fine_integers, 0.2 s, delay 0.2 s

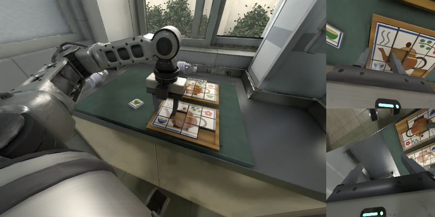R 399 -99 261, 0 0 -100, 0 100 0, 110. L 351 203 35, 0 1 -100, 24 -97 -1, 56. Base. Head 34 42. Camera 109 47 299, 61 42 -67, 56 -83 0
39896,-9946,26085,-6,-31405,-11,11000,35084,20281,3467,-31096,-3799,6,5615,0,0,0,5998,7337

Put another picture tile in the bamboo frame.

39895,-9947,26088,-5,-31406,-10,11000,37271,22087,5814,-30861,-5424,-5,5616,-12,-1,0,5983,7327
